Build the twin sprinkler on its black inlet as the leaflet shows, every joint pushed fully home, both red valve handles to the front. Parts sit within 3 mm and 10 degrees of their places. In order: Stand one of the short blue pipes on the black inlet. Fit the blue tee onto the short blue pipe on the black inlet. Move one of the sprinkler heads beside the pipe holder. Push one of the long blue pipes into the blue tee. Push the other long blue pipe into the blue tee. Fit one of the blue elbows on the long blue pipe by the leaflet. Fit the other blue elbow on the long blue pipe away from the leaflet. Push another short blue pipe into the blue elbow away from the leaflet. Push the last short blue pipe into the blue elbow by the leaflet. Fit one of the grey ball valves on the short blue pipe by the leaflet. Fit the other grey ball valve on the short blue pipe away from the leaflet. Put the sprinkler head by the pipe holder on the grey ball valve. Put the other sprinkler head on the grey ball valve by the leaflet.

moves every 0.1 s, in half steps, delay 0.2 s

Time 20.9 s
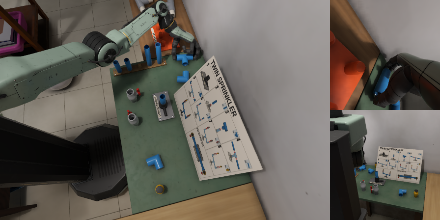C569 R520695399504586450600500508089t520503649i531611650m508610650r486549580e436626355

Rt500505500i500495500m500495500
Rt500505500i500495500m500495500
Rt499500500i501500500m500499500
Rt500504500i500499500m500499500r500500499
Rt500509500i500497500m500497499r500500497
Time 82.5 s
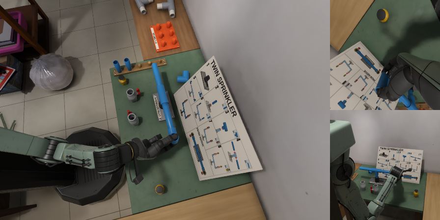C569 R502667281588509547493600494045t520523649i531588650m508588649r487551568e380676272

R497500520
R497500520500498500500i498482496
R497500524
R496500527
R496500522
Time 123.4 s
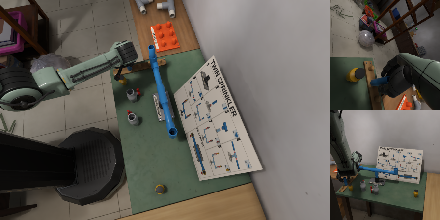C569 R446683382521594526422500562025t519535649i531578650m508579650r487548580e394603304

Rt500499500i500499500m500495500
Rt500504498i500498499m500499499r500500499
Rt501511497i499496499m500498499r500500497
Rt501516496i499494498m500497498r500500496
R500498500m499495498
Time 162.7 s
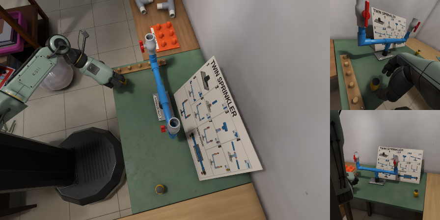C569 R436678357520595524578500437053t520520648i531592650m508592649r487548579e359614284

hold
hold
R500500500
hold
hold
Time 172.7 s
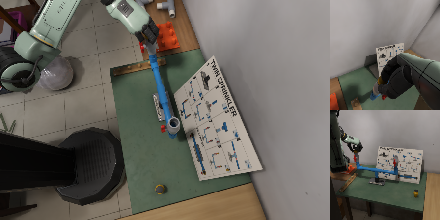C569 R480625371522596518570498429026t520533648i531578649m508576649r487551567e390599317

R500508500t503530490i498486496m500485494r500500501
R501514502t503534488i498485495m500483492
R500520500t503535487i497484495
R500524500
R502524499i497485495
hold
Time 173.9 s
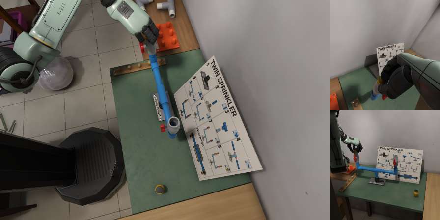C569 R480626372523596519570497429026t521532648i531578649m508576649r487552567e390600317

hold
hold
hold
Rt501528491i498487496m499485494r500500499
Rt500524493i498489497m499487495
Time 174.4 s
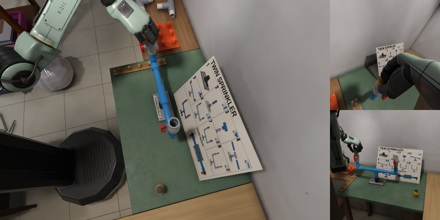C569 R480625371522596518570497428026t521533648i531578649m508577650r487552567e390599317

hold
hold
R502500499499500507500
R504500500497500515500
R504500500497500513500
R504500500499500507500
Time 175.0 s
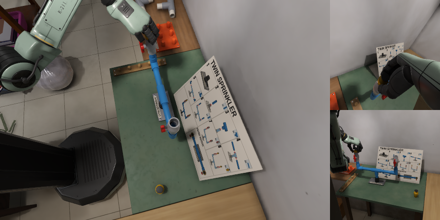C569 R480625371520596518570499428026t520532648i531578650m508576650r487552567e391599318

R503500501500500504500
R503500501500500504500
hold
hold
hold
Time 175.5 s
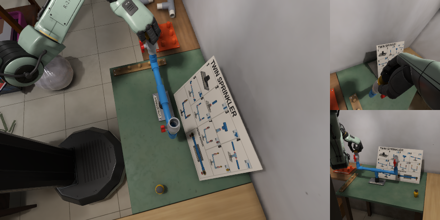C569 R480625371513598516570503428026t520532649i531578649m508576650r487552567e394596320

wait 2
R500500500t501513497i499495499m500493498
R500498500t500499500i500499500m500499500
Ri500501500m500501500
hold
Rt500500499i500501500m500501500
Ri500501500m500501500
Rt500496500i500505500m500506500r500500501
R499496498t500492500i500510500m500512499r500498506
R497480495t500490500i500512500m500514499r500497509
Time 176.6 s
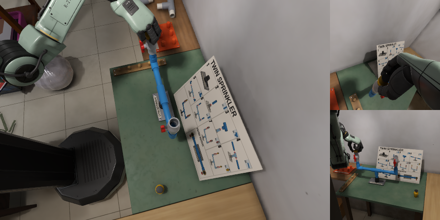C569 R481625371513598516570503428031t519529648i531580650m508579650r487552567e394596320

R494462488t500494500i500508500m500509500r500497509
R489458474499502498500i500503500r500499506
R484468456499504498500r500499504
R481492433500506500500m500499500r500500503
R480512413500510500500
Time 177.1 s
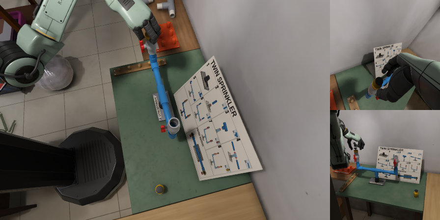C569 R479617367514598516569502428053t519520648i531592650m508593650r487549577e394597319

R480522405499512498500r500500501
R482526404499512498500
R484528403499512498500
R485528402499512498500
R487528401499514498500
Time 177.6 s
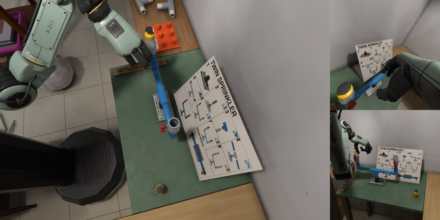C569 R473621342517597515562502421053t519520648i531592650m508592650r487548580e387605306

R490528402499514498500
R493528403499514498500
R493530403499516498500
R495532403498516496500
R498532404498516496500
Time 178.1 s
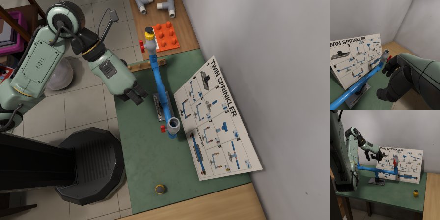C569 R470629315520597514551502414053t519520648i531592650m508592650r487548580e376611290

R501534405499518498500
R503534406499518498500
R505536405498518496500
R508540406498520496500
R509540408498522496500
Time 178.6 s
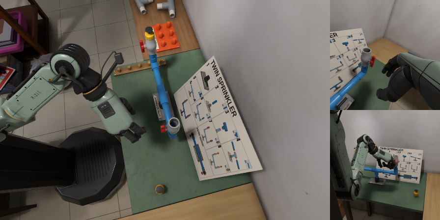C569 R470638288524597511537501407053t519520648i531592650m508592650r487548580e367614281

R510542410498522496500
R513548412498524496500
R517550415498524496500
R520554417498526496500
R521558422498528496500
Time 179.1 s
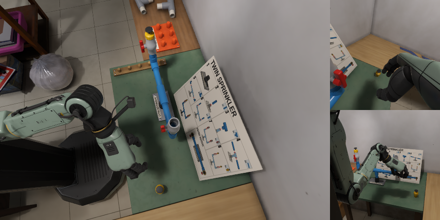C569 R473651262528596505517501401053t519520648i531592650m508592650r487548580e364614278

R521562428498530496500
R523562436497530495500
R524560450497528495500
R523558461498526496500
R520550474499520498500
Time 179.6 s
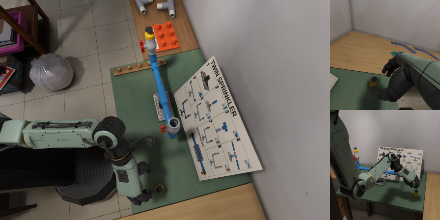C569 R479667241532595497490500400053t519520648i531592650m508592650r487548580e373613276

R517540485499514498500
R508520494
R502504499
hold
hold
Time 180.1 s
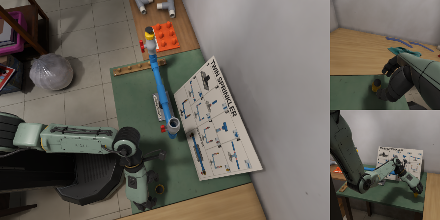C569 R483678236532594492477500403053t519520648i531592650m508592650r487548580e383611275

hold
R506514499t500502500i500499500m500499500
R508528498500502500500t500501500i499500500m501500500
R511532499t501509499i499496500m500496499r500500499
R512534498t500501500i500499500m500499500r500500501
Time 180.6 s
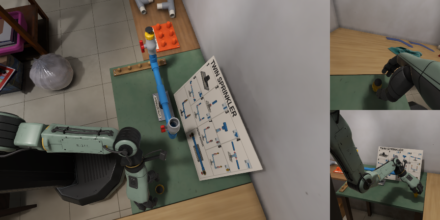C569 R484680236532594492476500403052t519521648i531591650m508591650r487548580e384610275

R512534498t500501500r500500501
R508530498t500511498i500494499m500494499r500500498
R508524498t500500501i500499500m500499500r500500499
R505518497t500503500i500498500m500498500
R504510498t500494501i500502501m500502501r500500501
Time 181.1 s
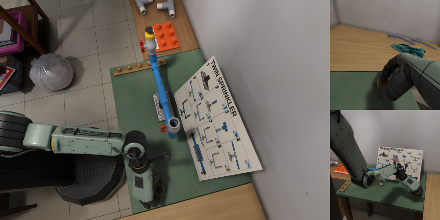C569 R487689235532594492476500403039t520529648i530587649m508587649r487548579e390608275

Rt500497500r500500501
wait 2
Rt500501500i500497500m500498500
Rt500505500i500494500m500495500
hold
Rt500504500i500494500m500495500
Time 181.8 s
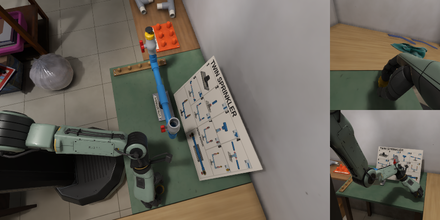C569 R487691235532594492476500403044t520525648i530588650m508588650r487548580e392608275

Rt500503500i500494500m500495500
Rt500503500i500494500m500495500
Rt500504500i500494500m500495500
Rt500499500i500499499m500498500
Rt500505499i500496499m500498499r500500499
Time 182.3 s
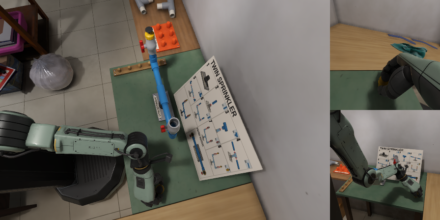C569 R487691235532594492476500403030t520530649i531579651m508580650r487548580e392608275

Rt501512497i499494498m500496498r500500496
Rt501517496i499492498m500494497
R500490500r500500496
R500478500i499491498m500493498r500500497
R500470500r500500497
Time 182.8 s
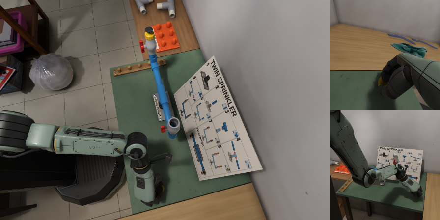C569 R487691235532594492476500403028t520531648i531577650m508578650r487548576e392608275

R500466500r500500497
R500466500r500501497
R500470500
R500482500t502516496r500501497
R500494500
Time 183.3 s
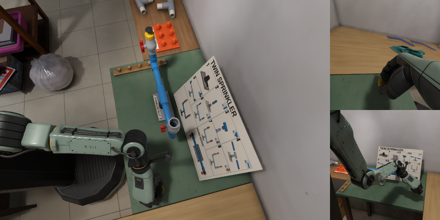C569 R487683235532594492476500403027t519531648i531576650m508578650r487549572e389609275

hold
Rr500501498
hold
hold
R506480515501494502500
R512456532501488502500
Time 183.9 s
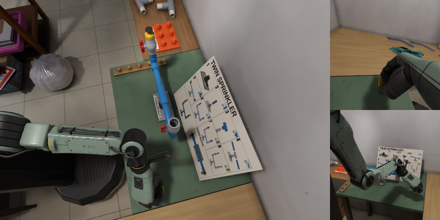C569 R487680235532594492476500403027t520531648i531576650m508578650r487551568e389609275

R518438543499486503500
R518428549499484503500
R521418550499484503500
R519412551499484503500
R519406551501484502500
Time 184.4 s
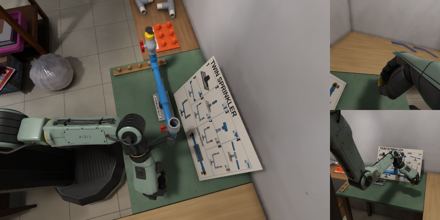C569 R491665245531595495488499401027t520531648i531576650m508578650r487551567e387609277

R518406549501484502500
R519404551501484502500
R518404552501484502500
R517406554501486502500
R516408557501486502500
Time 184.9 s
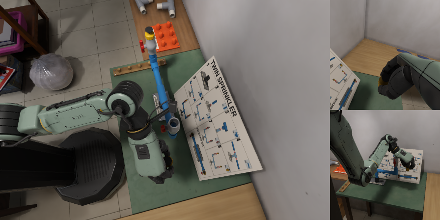C569 R496639260530595500503499400027t520531648i531576650m508578650r487551567e391608280

R516416562501484502500
R516426566500484500500
R512448568500484500500t503515496r500501500
R509472565502486499500
R506500546502490499500
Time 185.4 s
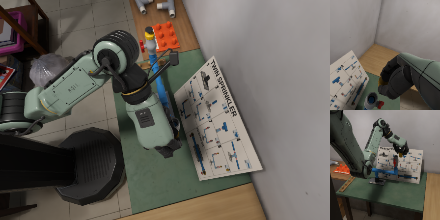C569 R501616277530595504517499401027t520531648i531576650m508578650r487551567e400604286

R503518528500494500500
R500516513
hold
hold
hold
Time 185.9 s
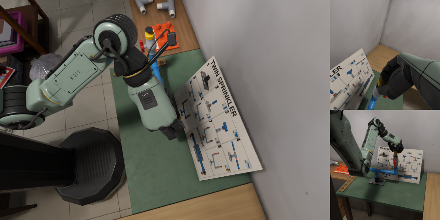C569 R502617286529595506524499403027t521531648i531577650m508578650r487552567e400603290

hold
R500506500
R501512502499500498500
R500512500
R500510500
R500512500
R500512500
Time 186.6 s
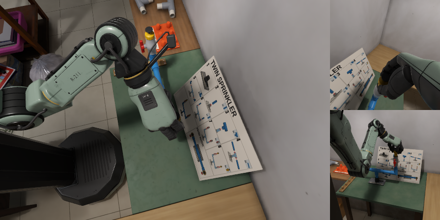C569 R502619286530595506524498403027t521531648i531577650m508578650r487552567e399604290

R500506500
hold
Rt501515497i498491497
R500500500
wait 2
R500508500t502524493i498487496m499489496r500500501
R500514500t503534488i497482494m499485493
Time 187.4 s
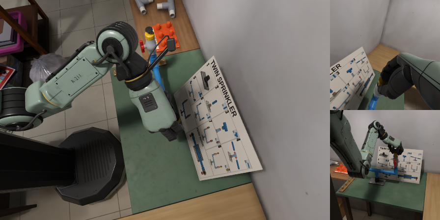C569 R502621286530595506524499403027t521531648i531577650m508578650r487552567e398604289

R500518500t503534488m499484493
R500520500t503535488i497481493r500500499
R500520500
R500522500
R500524500
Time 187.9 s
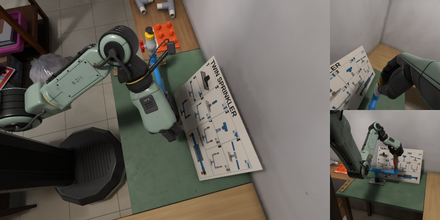C569 R502624286530595506524498403026t521532648i530577650m508577649r487552568e397605289

R499528503
hold
hold
hold
hold
